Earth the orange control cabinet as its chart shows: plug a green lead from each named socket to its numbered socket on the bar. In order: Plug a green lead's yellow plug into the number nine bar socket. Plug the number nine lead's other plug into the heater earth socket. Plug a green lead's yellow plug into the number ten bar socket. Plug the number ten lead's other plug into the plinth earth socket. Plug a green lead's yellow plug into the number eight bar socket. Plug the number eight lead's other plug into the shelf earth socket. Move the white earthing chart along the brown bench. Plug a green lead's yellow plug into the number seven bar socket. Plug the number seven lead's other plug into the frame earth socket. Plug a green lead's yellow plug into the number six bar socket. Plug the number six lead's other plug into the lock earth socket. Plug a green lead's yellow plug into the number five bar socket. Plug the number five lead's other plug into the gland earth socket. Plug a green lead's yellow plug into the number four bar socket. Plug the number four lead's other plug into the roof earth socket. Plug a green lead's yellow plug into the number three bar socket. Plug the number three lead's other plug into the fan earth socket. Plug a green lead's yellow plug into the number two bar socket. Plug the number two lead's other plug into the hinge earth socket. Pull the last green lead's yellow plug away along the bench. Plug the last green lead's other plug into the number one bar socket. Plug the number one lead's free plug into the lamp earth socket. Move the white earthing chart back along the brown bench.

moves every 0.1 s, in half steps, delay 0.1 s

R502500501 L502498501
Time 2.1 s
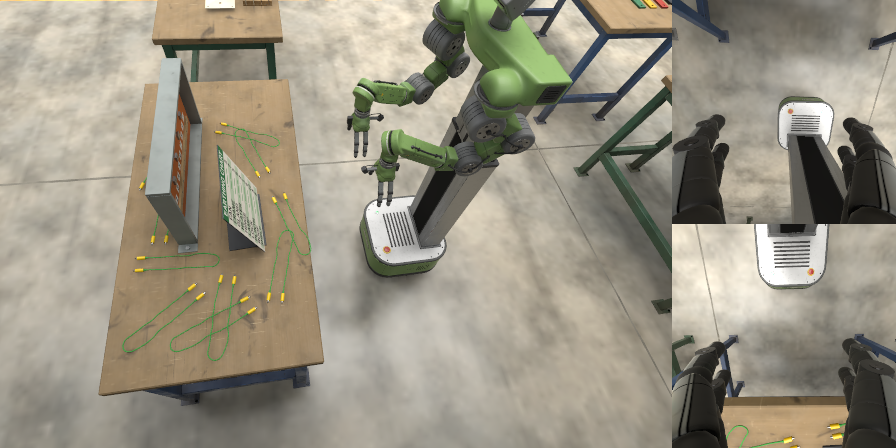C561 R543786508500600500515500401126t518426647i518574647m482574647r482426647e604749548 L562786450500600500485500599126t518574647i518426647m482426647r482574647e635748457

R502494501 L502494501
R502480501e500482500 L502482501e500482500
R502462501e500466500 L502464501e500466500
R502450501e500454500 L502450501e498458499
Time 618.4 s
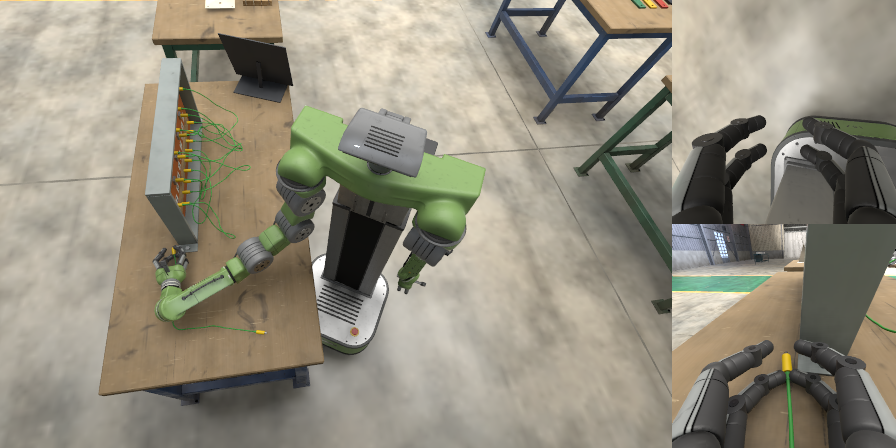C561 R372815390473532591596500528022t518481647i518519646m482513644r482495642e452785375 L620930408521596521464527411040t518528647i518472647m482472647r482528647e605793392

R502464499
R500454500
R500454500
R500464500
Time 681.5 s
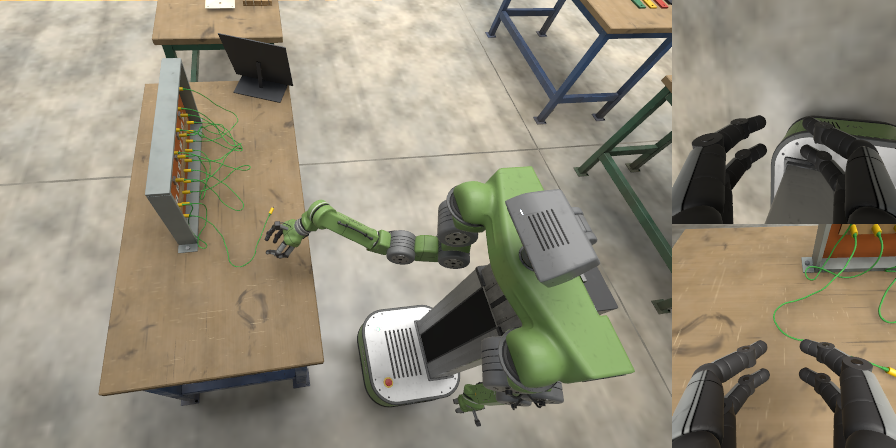C561 R457799390434574490485500599035t518475647i518525647m482525647r482475647e565780382 L667930267528596492405527487040t518528647i518472647m482472647r482528647e643793272

B550498501
B541498501
B529499501
B514500501
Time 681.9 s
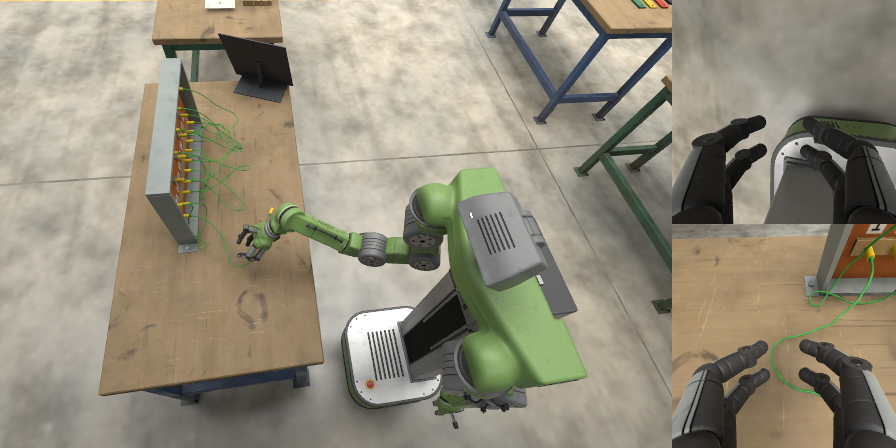C561 R436799387434575490485500599034t518475646i518525647m482525647r482475647e548780380 L647929266529595492405528487040t518528647i518472647m482472647r482528647e626793271

hold
hold
hold
hold
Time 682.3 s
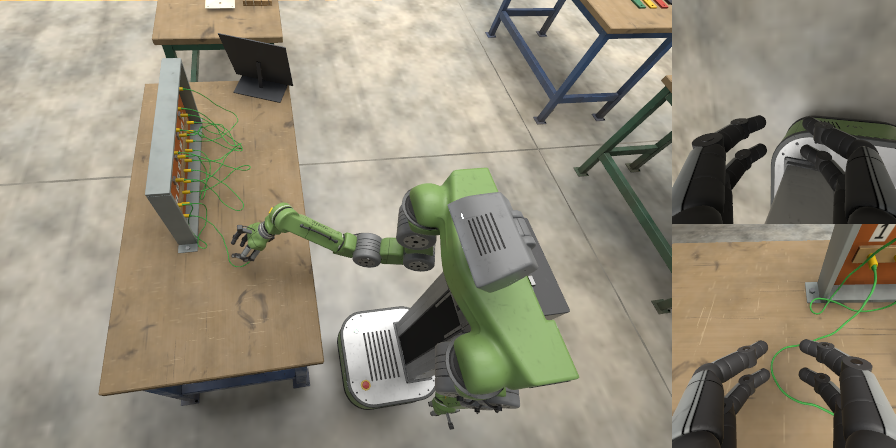C561 R436798387433574490485500599034t518475646i518525647m482525647r482475647e547780380 L646930266528596492405527487040t518528647i518472647m482472647r482528647e625793271

hold
hold
hold
hold
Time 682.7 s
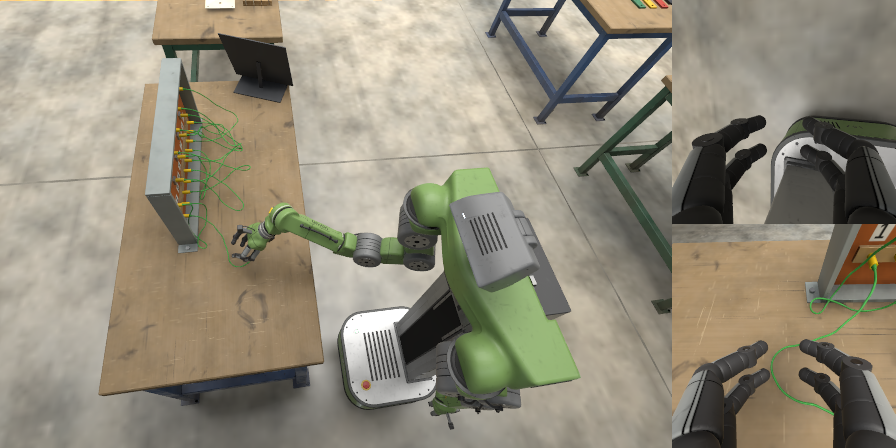C561 R435799387434574490485500599034t518475646i518525647m482525647r482475647e547780380 L645930266529596492405527487040t518528647i518472647m482472647r482528647e625793271

R485508488488498511500
R465520477477498521500
R443520472469500532500
R431512475468504544500
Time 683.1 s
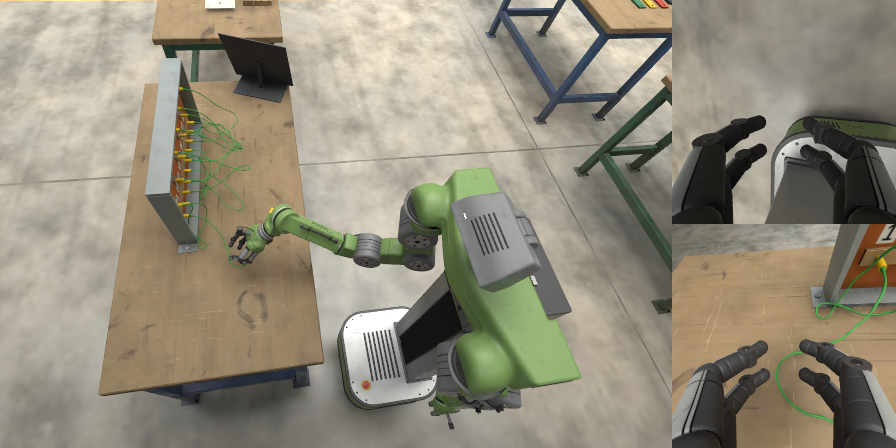C561 R430801383427566481483509598034t518475646i518525647m482525647r482475647e547784381 L646930266528596492405527487040t518528647i518472647m482472647r482528647e625793271

R430498482475510553500
R432484493484514556500
R441470502495520556500
R450464511503526555500
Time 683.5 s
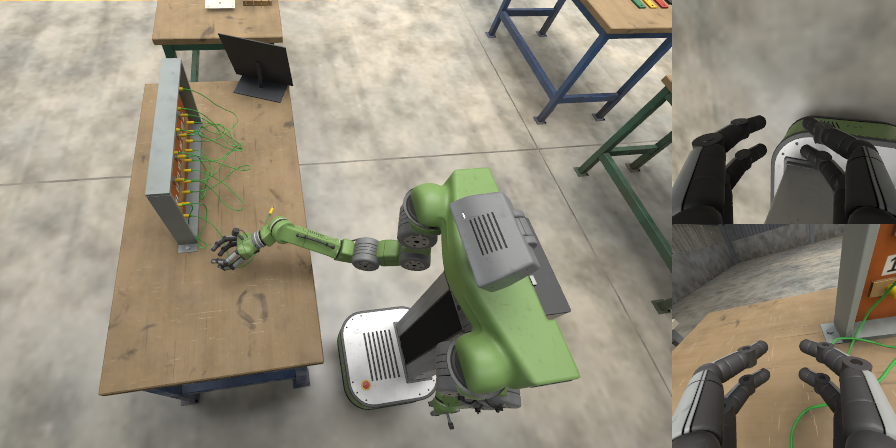C561 R414799380408532479485519597034t518475646i518525647m482525647r482475647e547791380 L646930266528596492405527487040t518528647i518472647m482472647r482528647e625793271

R461458519509532552500
R471456524514536546500
R482460516513530536500
R494468511509522525500
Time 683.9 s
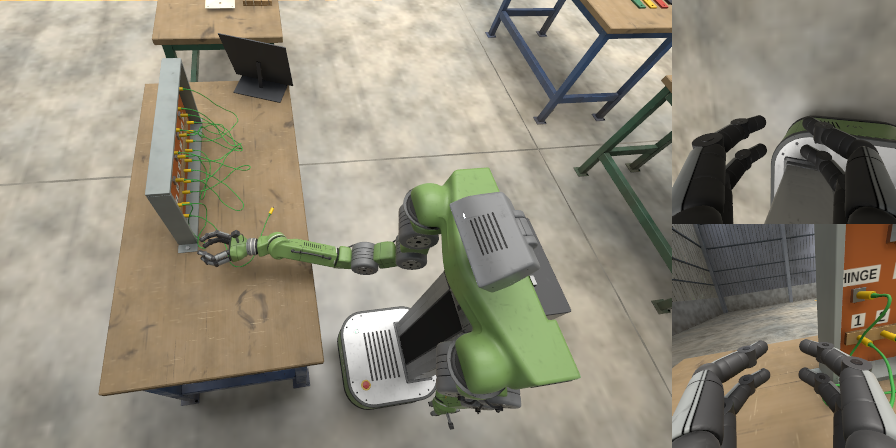C561 R406790385400500502502509600034t518475646i518525647m482525647r482475647e545791377 L646930266528596492405527487040t518528647i518472647m482472647r482528647e625793271

R502476512508520517500e489418492 Le502500500
R504480517506522513500
R500484518507522511500
R500484518506520513500
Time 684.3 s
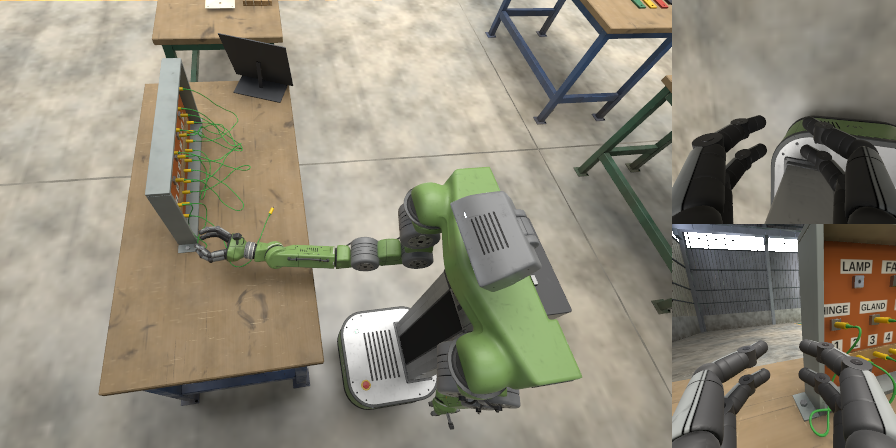C561 R406784388402487516516505599034t518475646i518525647m482525647r482475647e542778376 L646930266528596492405527487040t518528647i518472647m482472647r482528647e625793271

R506474529508534515500
R516466545512552518500e470488484
R531468557508562515500e468496482
R540480566503566510500e466500483
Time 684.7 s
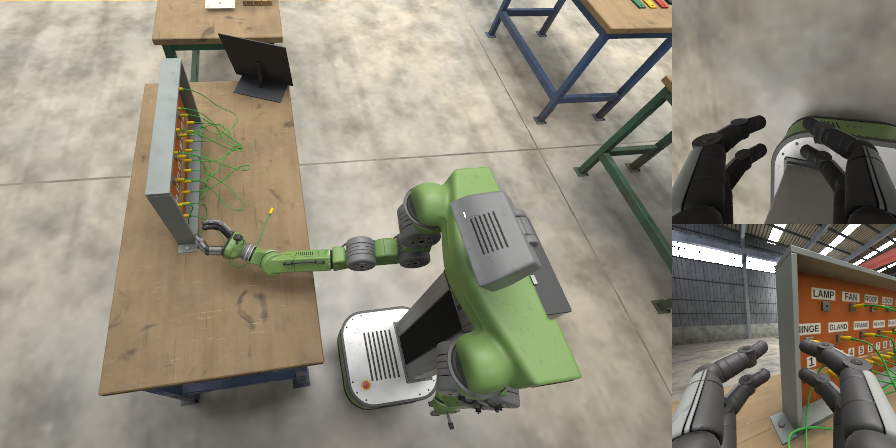C561 R408778397413475542543501590034t518475646i518525647m482525647r482475647e537776373 L645930266528596492405527487040t518528647i518472647m482472647r482528647e626793271

R549492571496566503500e466500485 Le494500501
R557504574490566499500e463494487
R563518575482566496500e465496491
R567530572477564493500e462496495 Le502500498
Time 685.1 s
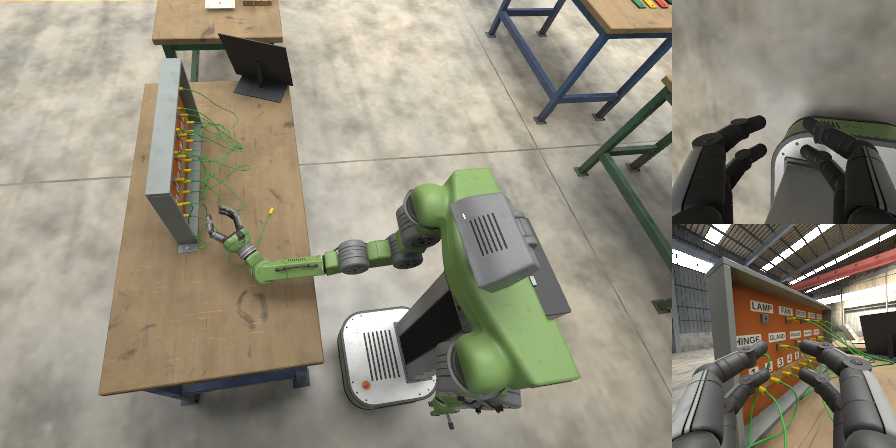C561 R420778413442476578579505561034t518475646i518525647m482525647r482475647e530776371 L646930266529596492405527487040t518528647i518472647m482472647r482528647e625793271

R572538568471560490500
R574544566467560490500
R577552561465558489500
R577556557463556491500
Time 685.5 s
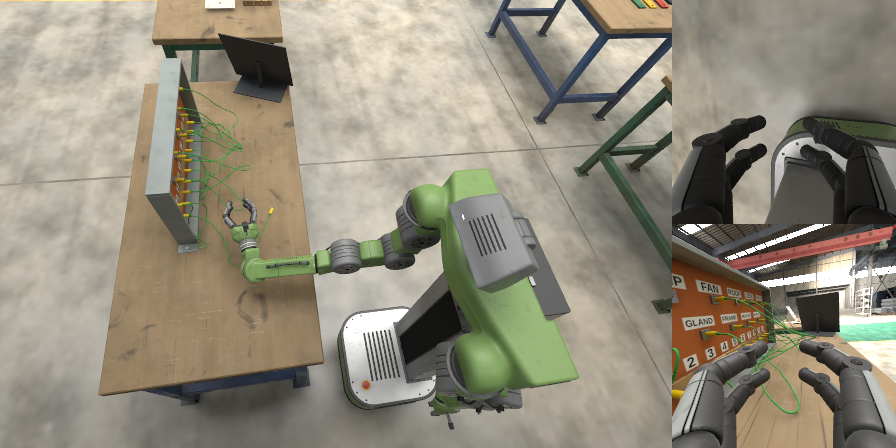C561 R436788428479498598598507521034t518475646i518525647m482525647r482475647e523772372 L646930266528596492405527487040t518528647i518472647m482472647r482528647e625793271

R575554546463552493500
R570550538462546495500
R555540528470536498500
R540526517478526499500
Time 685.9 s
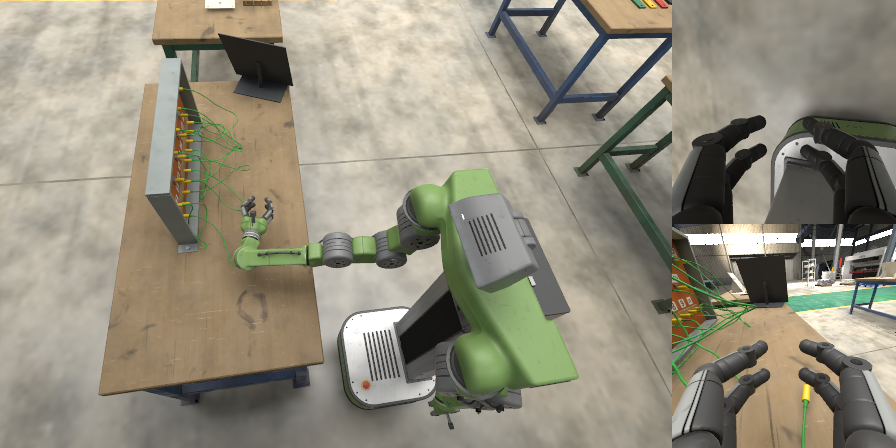C561 R452800436514524596599502485034t518475646i518525647m482525647r482475647e518768376 L645930266529596492405527487040t518528647i518472647m482472647r482528647e625793271

R523512509488516498500
hold
hold
hold
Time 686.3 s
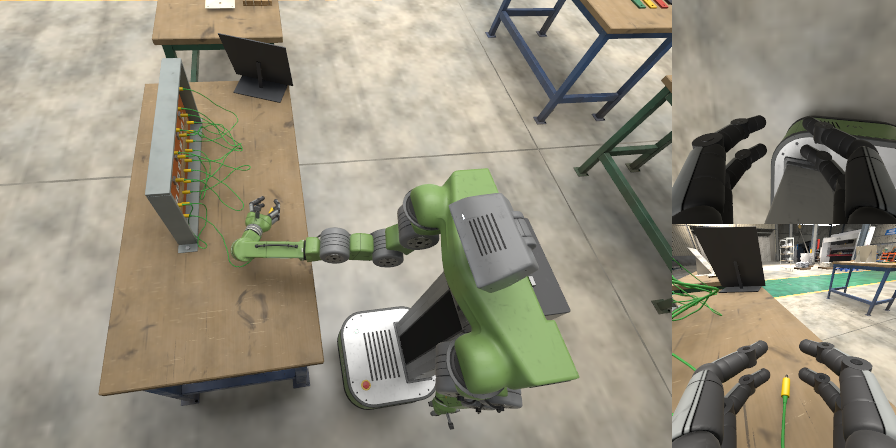C561 R456803438523531592597500476034t518475646i518525647m482525647r482475647e517767377 L646930266528596492405527487040t518528647i518472647m482472647r482528647e625793271

hold
hold
hold
R502498502
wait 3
R502512498500498500500t500505500i500494500m500495500r500505500e506514499
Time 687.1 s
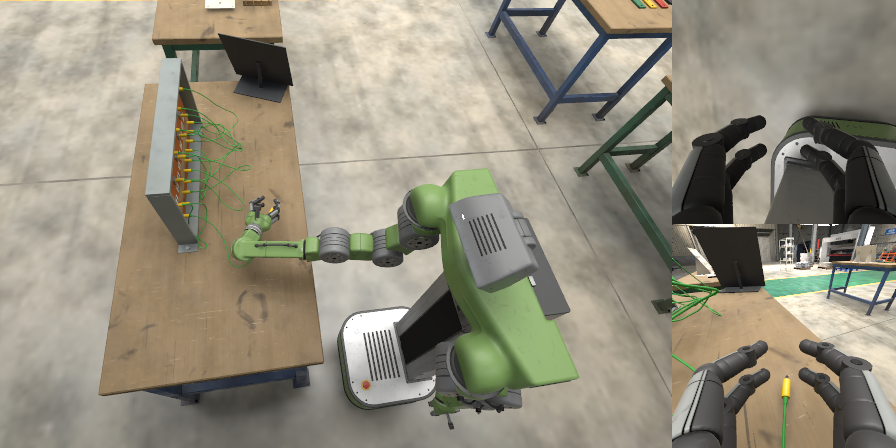C561 R456803438523531592597500476034t518475646i518525647m482525647r482475647e517767377 L645930266528596492405527487040t518528647i518472647m482472647r482528647e625793271

R501526496500496502500e510532497 Le500500500
R501538494500494500500t500505500m500495500r500505500
R501540496500494500500t500503499i500494498m500494498r500506498
R501538496t500510497i500485495m500485495r500515495
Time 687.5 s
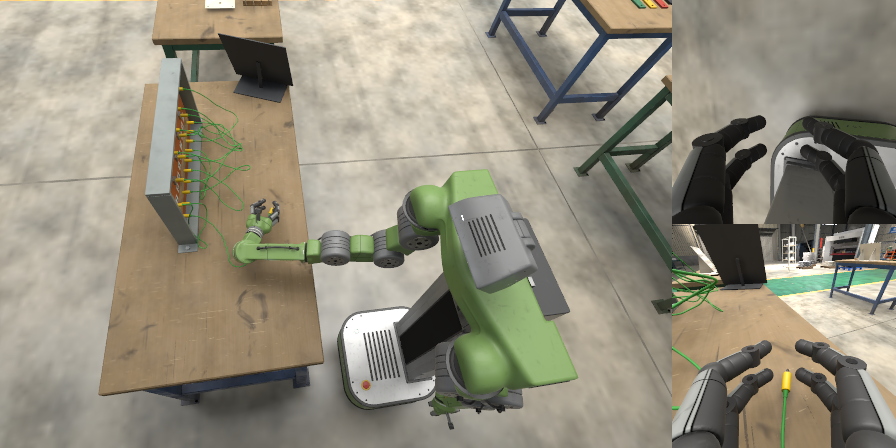C561 R456809437521531593598500478023t518480646i518520647m482520647r482480647e518773377 L645930266528596492405527487040t518528647i518472647m482472647r482528647e625793271

R500534498t500500501i500501500m500500501r500500501
R500524498i500505502m500504502r500496502
R502514500500498502500
R502506500i500503501
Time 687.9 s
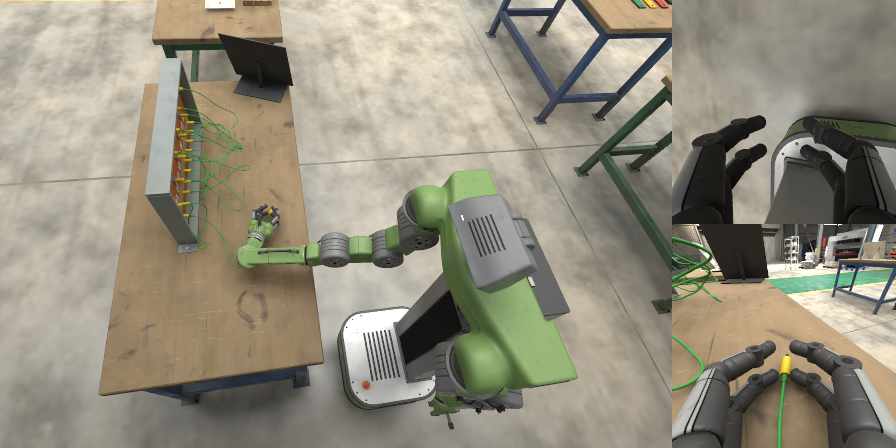C561 R456815437520531593598500479020t518482647i518517646m482517646r482483646e518775376 L645930266529596492405527487040t518528647i518472647m482472647r482528647e625793271

R502502500
Rm500502500r500499500
Rr500499500
Rm500495500r500509500
Rm500483493r500517493
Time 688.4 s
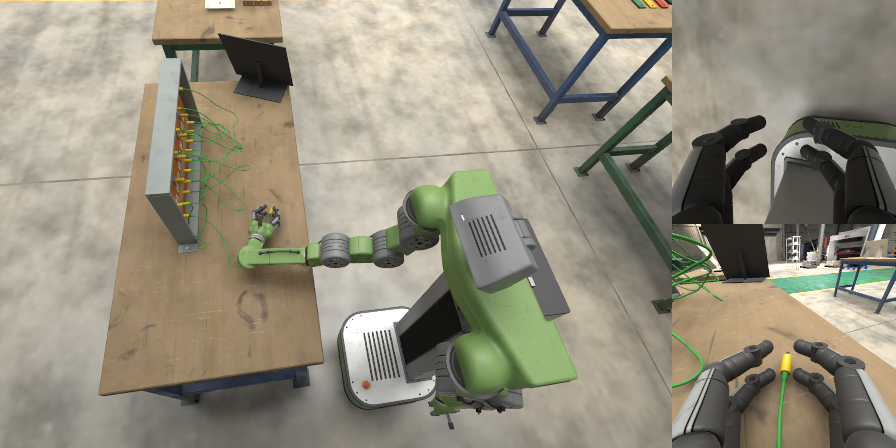C561 R456816437519531593598501480022t518481647i518519647m482518646r482483647e518775376 L646930266528596492405527487040t518528647i518472647m482472647r482528647e625793271

Rm500484493r500515493
hold
Rm500493497r500506497
Rm499494498
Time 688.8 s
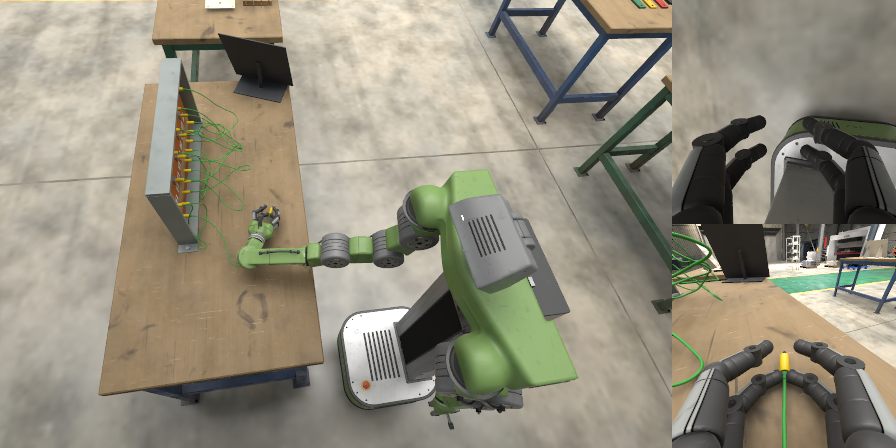C561 R456816437519531593598501480022t518481647i518519647m482509643r482491643e518775376 L646930266528596492405527487040t518528647i518472647m482472647r482528647e625793271

hold
hold
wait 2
R502490500
R502478500
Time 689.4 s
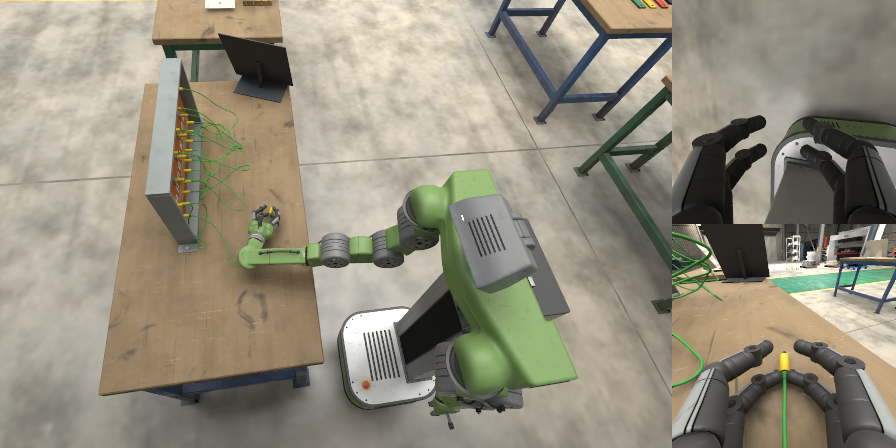C561 R456815437519531593598501480022t518481647i518519647m482510643r482491643e519775376 L645930266528596492405527487040t518528647i518472647m482472647r482528647e625793271

R500464500
R502454500
R502456500
R502466500
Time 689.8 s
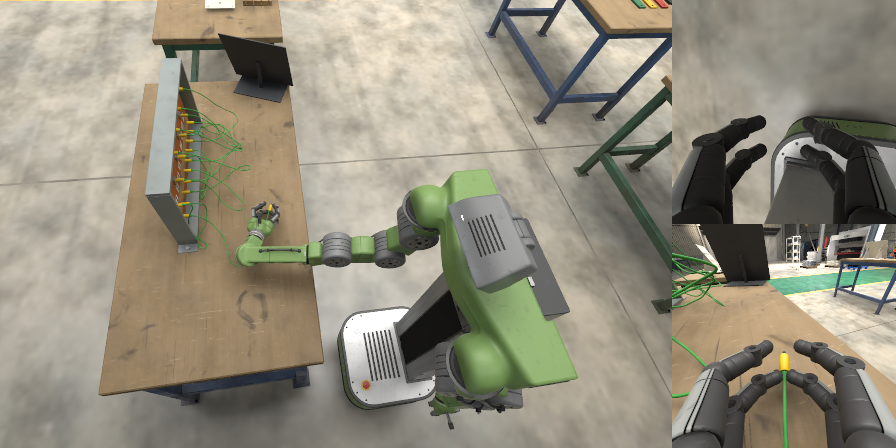C561 R456808437518531593598501480022t518481647i518519647m482509643r482491643e520773376 L645930266528596492405527487040t518528647i518472647m482472647r482528647e625793271

R502480500
hold
hold
R500498500
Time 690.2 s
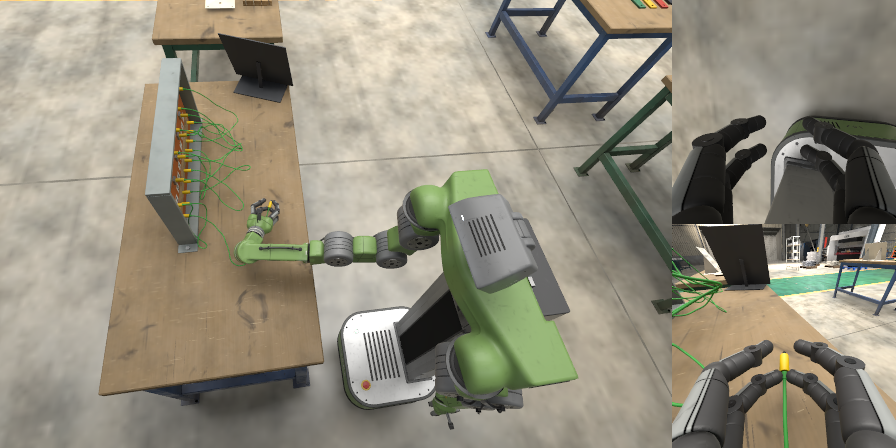C561 R456805437519531593598501480022t518481647i518519647m482509643r482491643e520772376 L645930266528596492405527487040t518528647i518472647m482472647r482528647e625793271

R498496502502498498500
R487484510508488499500
R471468522518476500500
R452450528528464502500
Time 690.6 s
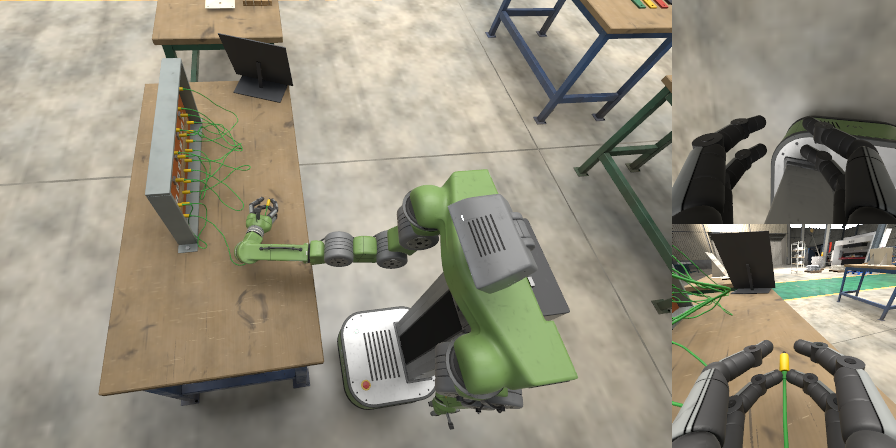C561 R451800440508522597600502492022t518481647i518519647m482509643r482491643e522773377 L645930266528596492405527487040t518528647i518472647m482472647r482528647e625793271

R434438527536452503500
R425432520538446505500
R422430510537444507500
R421428500535442509500
